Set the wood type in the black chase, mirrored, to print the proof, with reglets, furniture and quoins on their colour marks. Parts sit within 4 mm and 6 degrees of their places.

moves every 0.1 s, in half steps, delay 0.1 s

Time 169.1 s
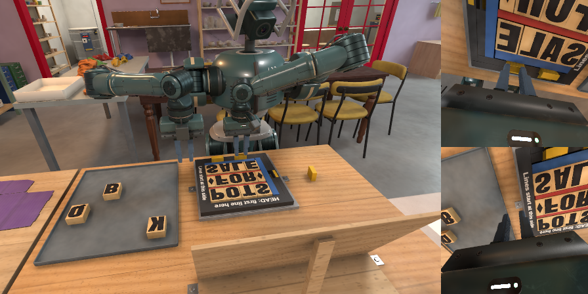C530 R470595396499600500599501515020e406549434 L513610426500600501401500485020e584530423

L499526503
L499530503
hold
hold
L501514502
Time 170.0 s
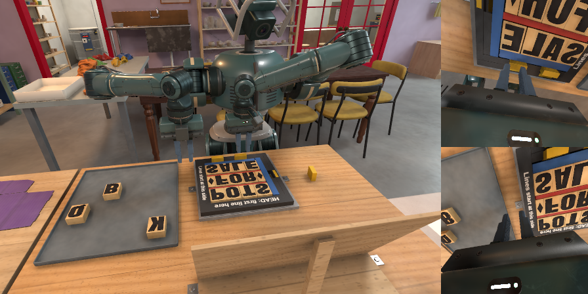C530 R470595396499600500599501515020e406549434 L515607427500600501401500485020e586528424

R536502503500518500500 L597468498500500500540e602484530
R565504504500532500500 L609486497502500499540e608496536
R590506509502546499500e557472445 L613494499502500499540e610504542
R603506511502552499500 L613498499499500498540
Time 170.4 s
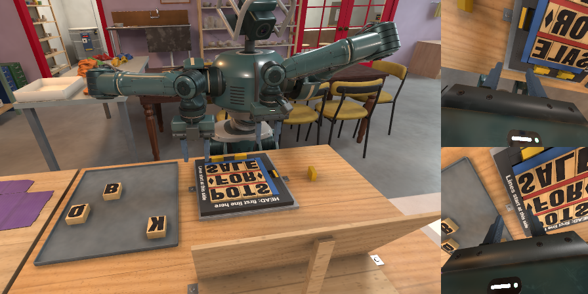C530 R478596397500600499600500501048e411548429 L534598427499600500401499485049e607524431

R607506508500556500500 L613498499499500498540
R608508510500556500500 L613496499501500497540
R608506510500556500500e594474449 L613496499502500499534e595528574
R608506510500556500500e598474459 L613498499e589530583
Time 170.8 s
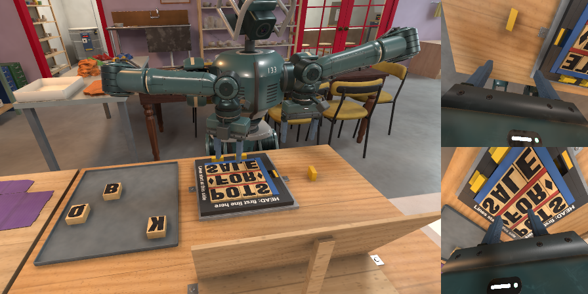C530 R504597399500600500590500457052e428542416 L561597427499600500401499485090e631528444

R608506510500556500500e599480465 L611498501e579538587
R608508510499556498500e602486473 L611496501e569544589
R607506508499556498500e602488480 L613496499501500497500e559548588
R607506508500556500500e605490488 L613496499e549550588
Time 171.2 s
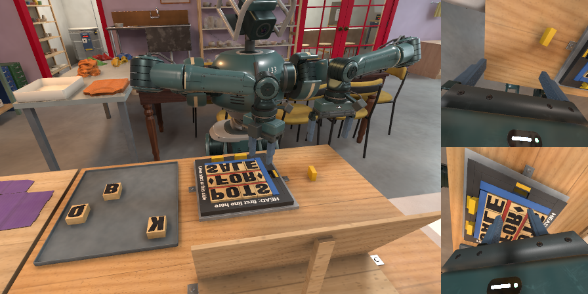C530 R528599401500600500564500423052e451537408 L585597427499600500401499485110e649537463

R607506508500556500500e607492494 L613496499e538552585
R608506510499554498500e605496502 L613496499e529550579
R607508508499554498500e605500509 L611496501
R597516508499550498500 L604496501
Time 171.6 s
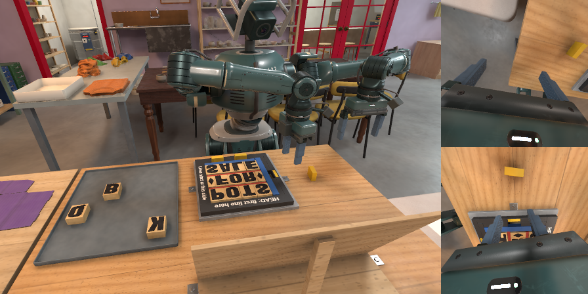C530 R552600403500600500528500404052e475535407 L609596427499600500401499486110e657548482

R584522507500544500500 L593498498
R554526505500528500500 L568498498
R526524502499514498500 L542498498
R507514500 L519498499
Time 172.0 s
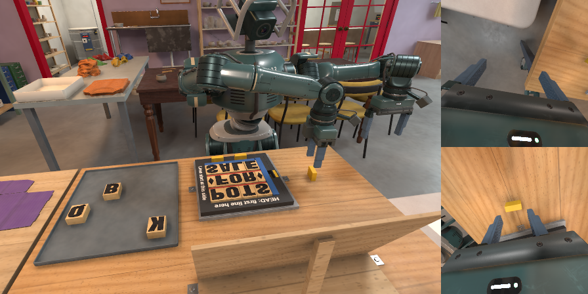C530 R567605405499600500501500400052e493538410 L627595427499600500401499486110e659556492

hold
hold
hold
R500512500
R500524500
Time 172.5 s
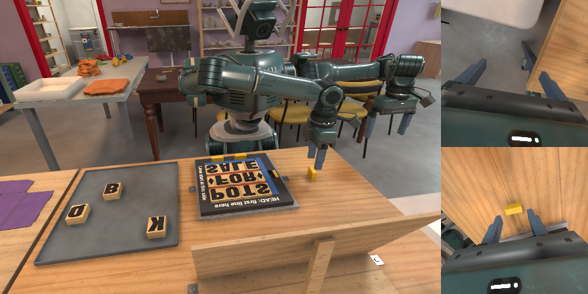C530 R568606405500600499500499400052e494539410 L628595427500600500401500486110e659557493

R501532502
R501530502
R501522502
R501514502
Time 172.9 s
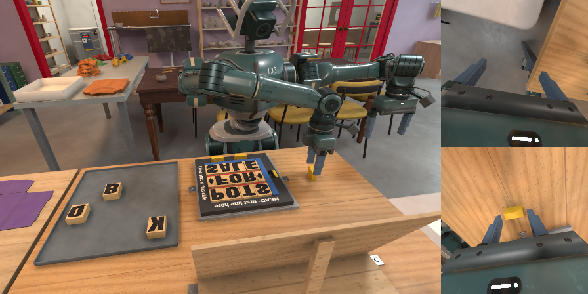C530 R568611405500600499500499400052e494542409 L628595427500600500401500486110e659557493

hold
R500502500
R500500500500500500479
hold
